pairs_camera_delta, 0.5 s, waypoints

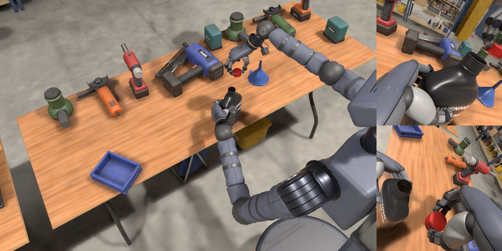R 219 -243 1469, 6 63 78, -100 9 1, 32, tips 16 23 124, 24 70 125, 6 71 125, -10 43 56, -22 42 51. L 186 -88 1497, 60 -28 75, 75 52 -41, 51, tips 15 -15 124, 21 -81 125, 4 -81 125, -13 -81 121, -28 -78 109. Camera 1992, -6 -63 -78

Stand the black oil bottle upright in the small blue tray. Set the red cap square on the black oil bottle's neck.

R: position x=-9 y=+23 z=-33 rotation rx=-1.0 ry=-12.5 rz=-15.9 grip=-15 thumb thumb_x=+1 thumb_y=+14 thumb_z=-3 index index_x=-2 index_y=-7 index_z=-2 middle middle_x=+0 middle_y=-6 middle_z=-2 ring ring_x=+0 ring_y=+0 ring_z=+0 little little_x=+0 little_y=+0 little_z=+0 | L: position x=+20 y=-1 z=+17 rotation rx=+0.1 ry=+0.0 rz=+0.0 grip=-15 thumb thumb_x=+1 thumb_y=-22 thumb_z=-4 index index_x=+0 index_y=+14 index_z=-1 middle middle_x=+0 middle_y=+6 middle_z=-1 ring ring_x=+0 ring_y=+3 ring_z=+0 little little_x=+0 little_y=+0 little_z=+0
